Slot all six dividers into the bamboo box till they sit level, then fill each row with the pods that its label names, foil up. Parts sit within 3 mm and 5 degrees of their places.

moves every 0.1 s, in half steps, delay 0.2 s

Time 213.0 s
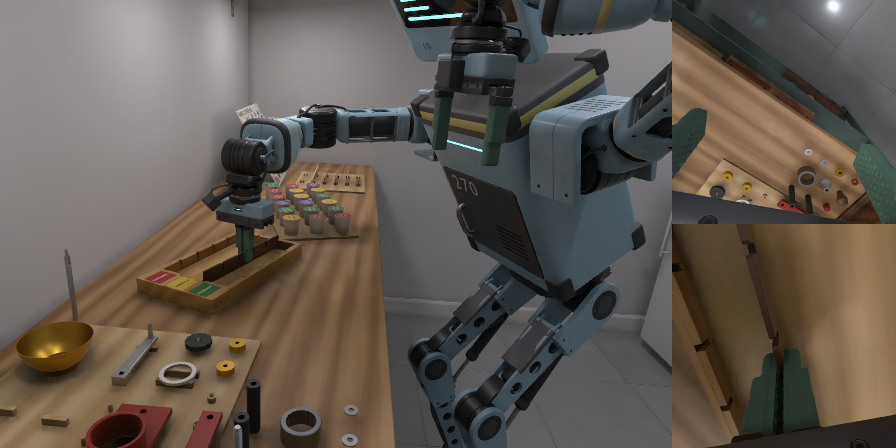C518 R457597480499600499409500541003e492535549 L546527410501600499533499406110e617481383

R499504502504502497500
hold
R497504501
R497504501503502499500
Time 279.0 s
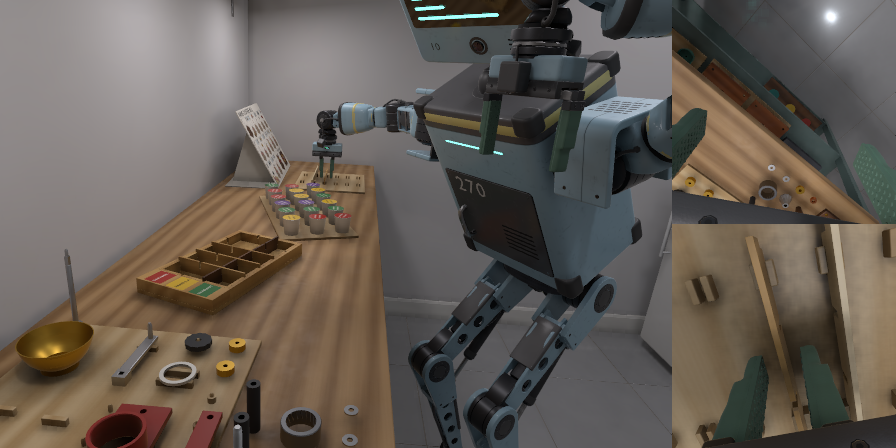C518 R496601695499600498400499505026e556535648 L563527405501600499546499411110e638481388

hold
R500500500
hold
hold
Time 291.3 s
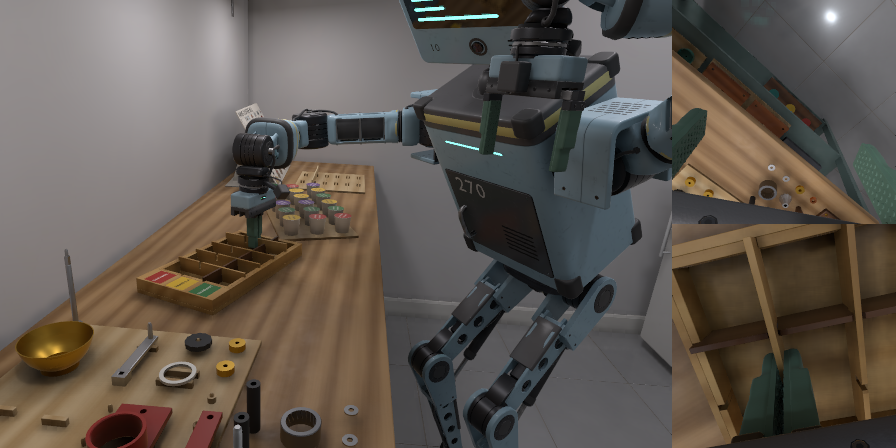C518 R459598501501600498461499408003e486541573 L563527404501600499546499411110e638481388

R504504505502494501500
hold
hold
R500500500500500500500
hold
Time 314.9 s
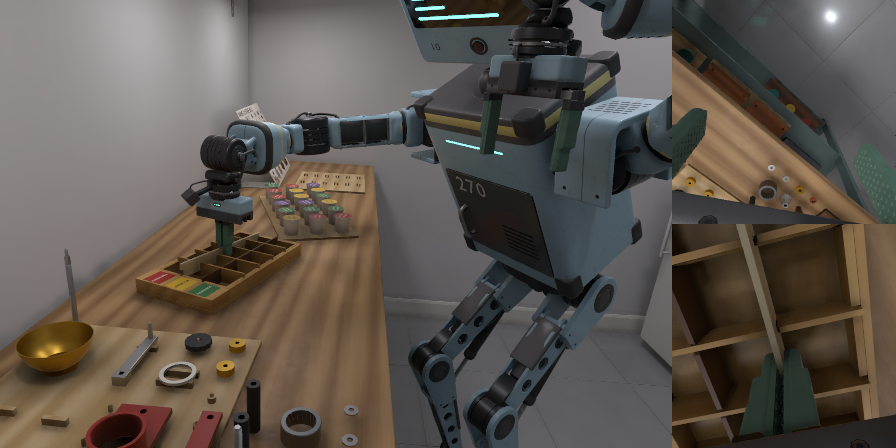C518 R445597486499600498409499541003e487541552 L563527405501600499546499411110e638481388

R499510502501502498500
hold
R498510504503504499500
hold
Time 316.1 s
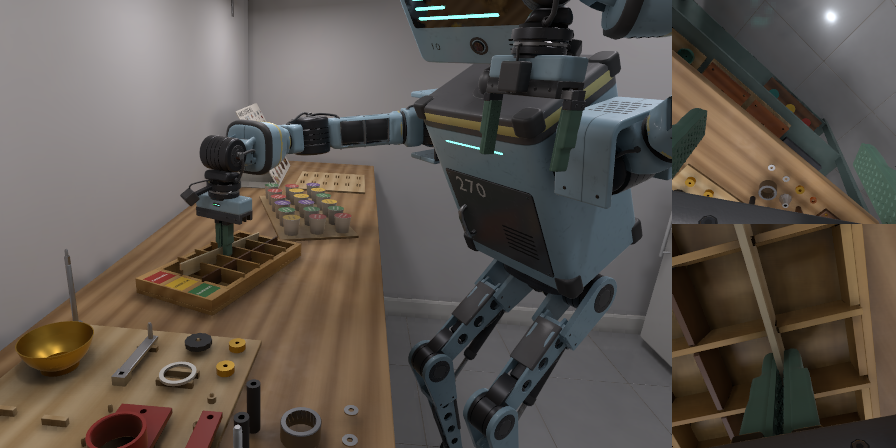C518 R445597486499600498409500541003e487541552 L563527405501600499546499411110e637481388

R505510498
R505510498501498498500
R508510498501496498500
hold
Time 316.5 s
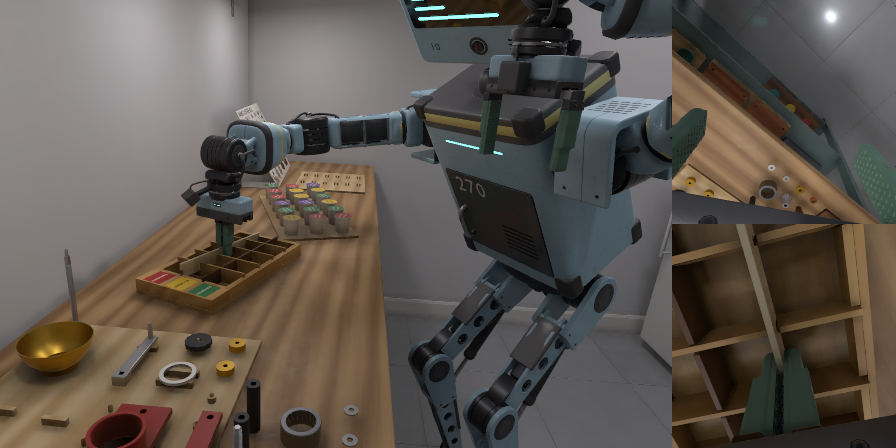C518 R445597486498600499409499541003e487541552 L563527405501600499546499411110e637481388

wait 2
R506510497502500496500
R504508497500502496500
R502508496
R501508498501500498500
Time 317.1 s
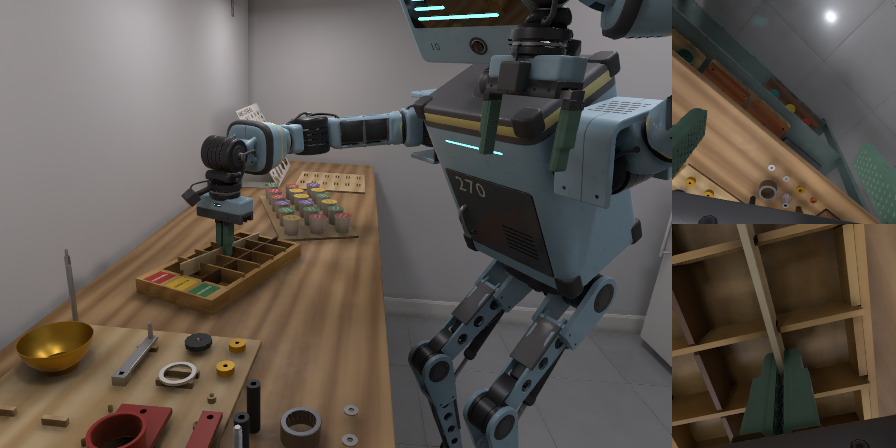C518 R445597486498600499409499541003e487541552 L563527405501600499546499411110e638481388

R499508497
hold
R496508498
R495508497
hold
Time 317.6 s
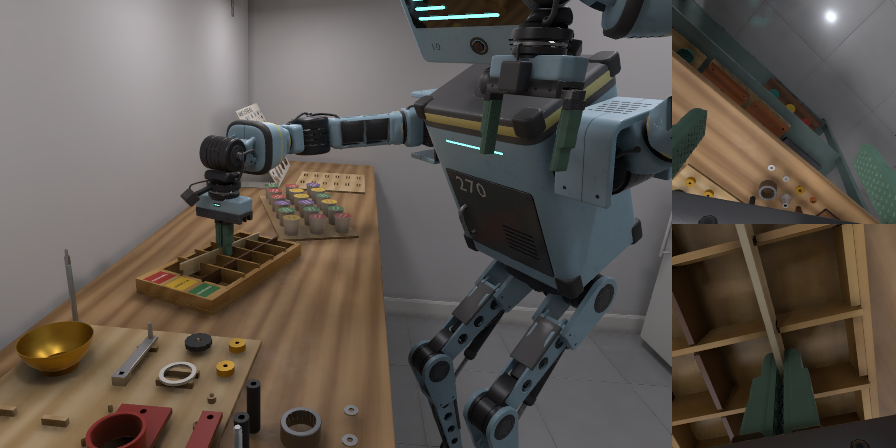C518 R445597486499600498409500541003e487541551 L564527405500600499546499411110e638481388

hold
R495508497
hold
hold
R498502499500500500500
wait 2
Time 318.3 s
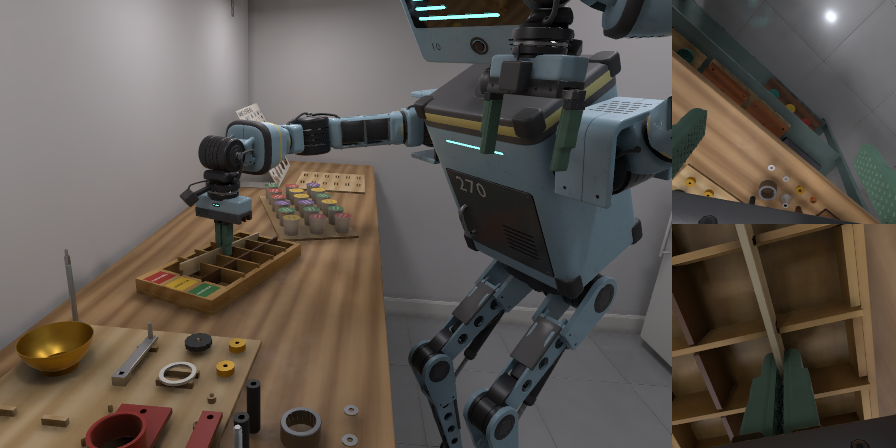C518 R445597486500600499409500541003e487541551 L564527405500600499546499411110e638481388

hold
hold
R500500500
hold
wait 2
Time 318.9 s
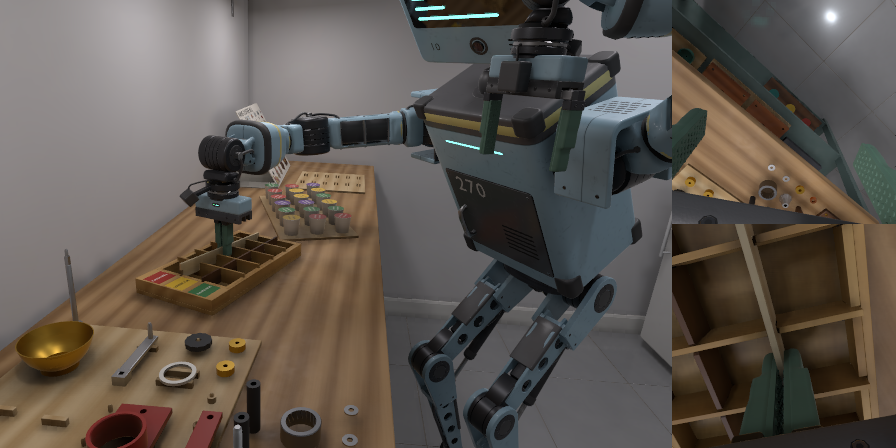C518 R445597486500600499409500541003e487541551 L563527405501600499546499411110e638481388

R500500500500500500523
hold
hold
hold
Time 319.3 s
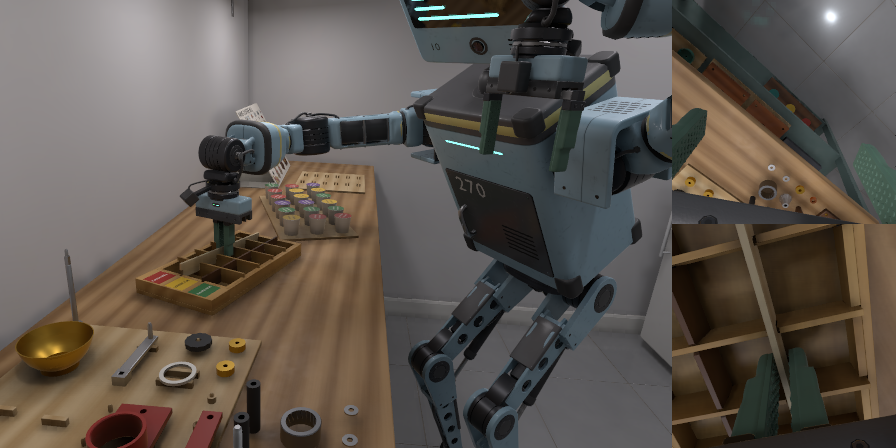C518 R445597486500600499409500541024e487541551 L563527405501600499546499411110e638481388

R498496499
R496482498
R496464498
R498442499502500501500
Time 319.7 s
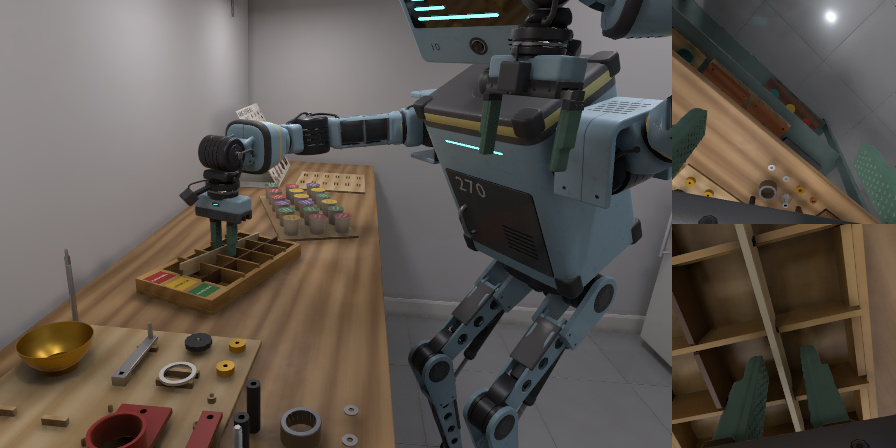C518 R445597486500600499409500541026e487541551 L563527405501600499546499411110e638481388

R503432499
R505434498
R504452502
R502476501
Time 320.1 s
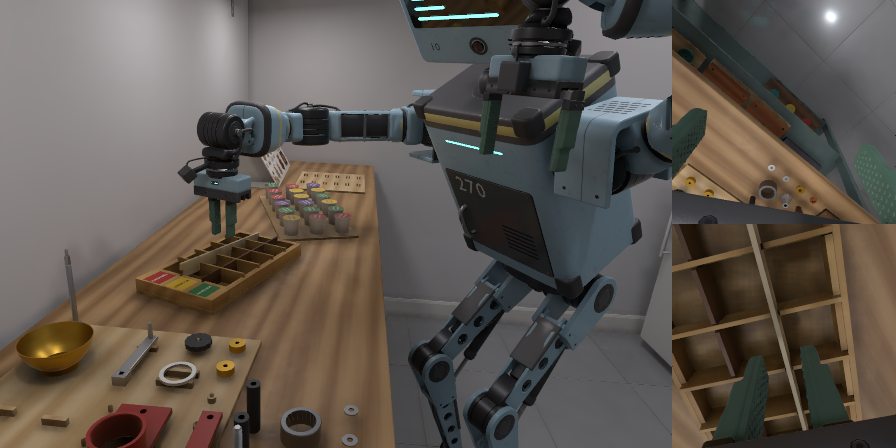C518 R445584485499600499409499541026e486535551 L563527405501600499546499411110e638481388

R500494500
hold
hold
R500530500
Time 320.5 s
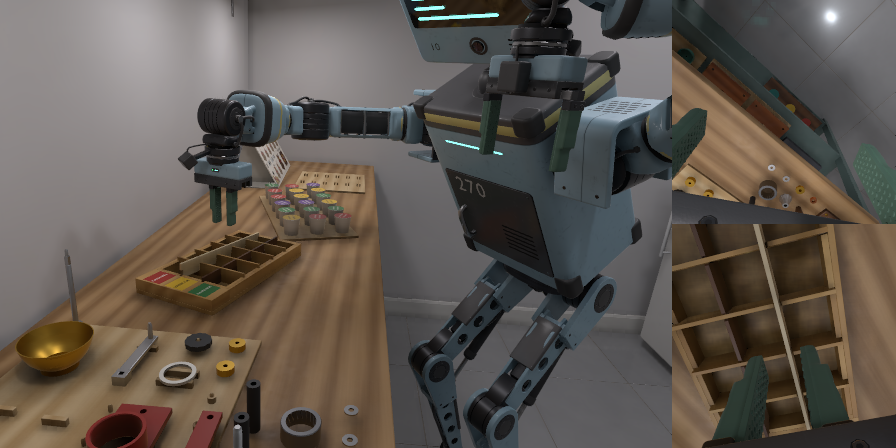C518 R445579486499600499409500541026e486532551 L563527405501600499546499411110e638481388

R498560499
R498570499
R499562497
R500548500
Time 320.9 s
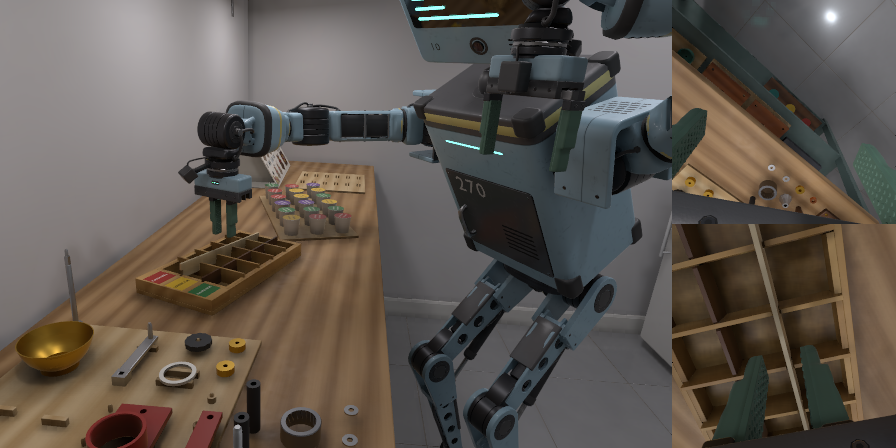C518 R445589485500600500409500541026e486537551 L563527405501600499546499411110e638481388

R500532500
R500516500
hold
hold
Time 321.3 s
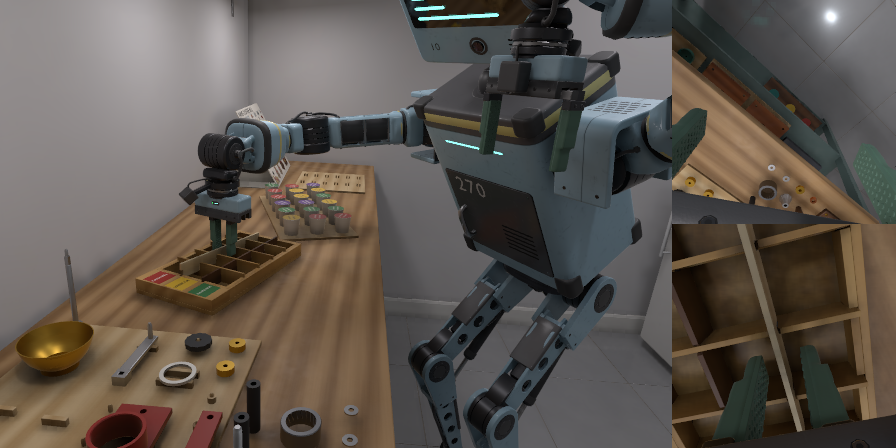C518 R445597485499600499409500541026e487541550 L563527405501600499546499411110e638481388

R500498500500500500474
hold
hold
hold
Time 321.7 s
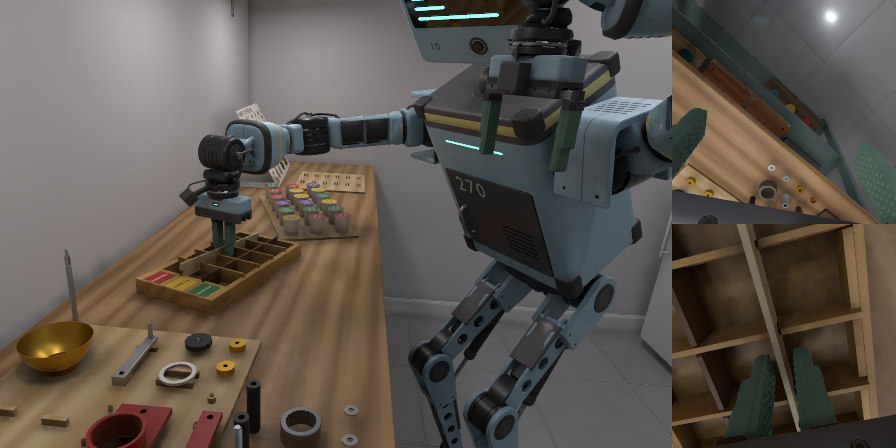C518 R445597485499600499409500541004e487541550 L563527405501600499546499411110e638481388

hold
hold
R501498503
R503496504501500498500
R501504503506500497500
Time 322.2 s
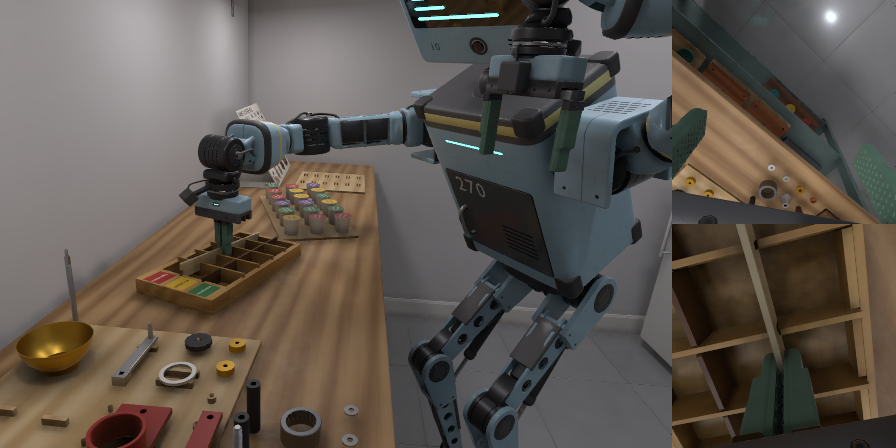C518 R445597485499600499409500541003e487541550 L563527405501600499546499411110e638481388

R501512503512500495500
R502512501512500495500
R502508501506500497500
hold
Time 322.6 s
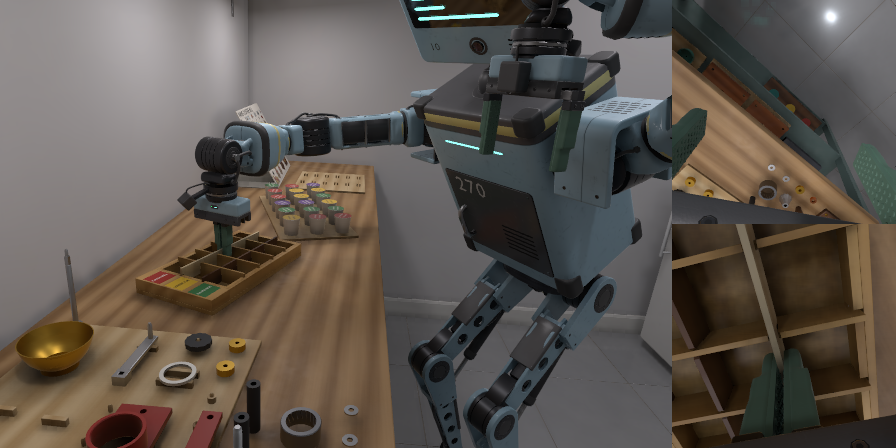C518 R445598485502600505409500540003e488541546 L563527404501600499546499411110e638481388

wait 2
R501506503
hold
R498504504505502498500
hold
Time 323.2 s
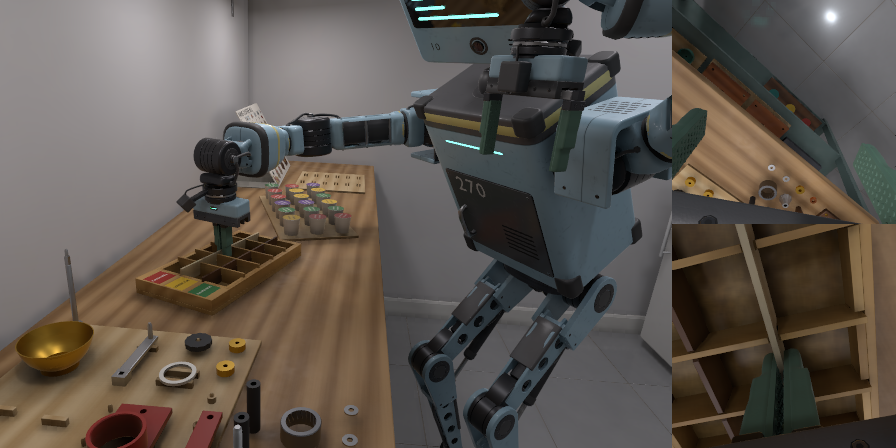C518 R445598485502600505409500540003e488541546 L563527405501600499546499411110e638481388

R498504504503502499500
R498506504
hold
hold
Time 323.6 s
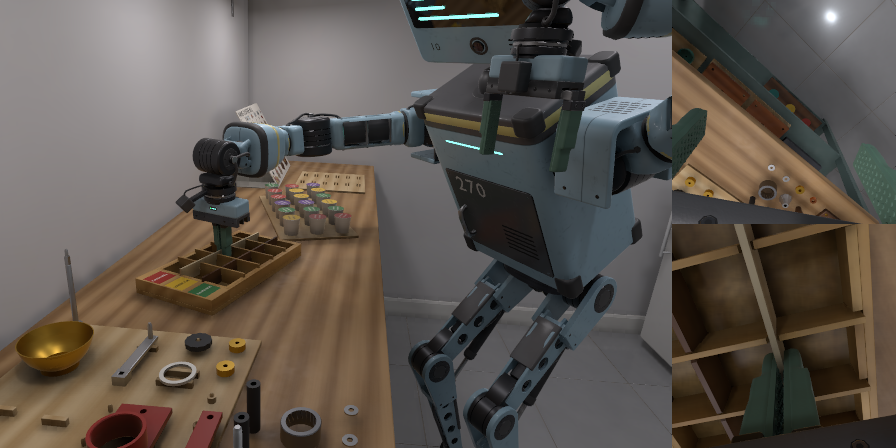C518 R445598486503600506409500541003e488541545 L563527405501600499546499411110e638481388

hold
R500504500
R501508498499498502500
hold
R501506498
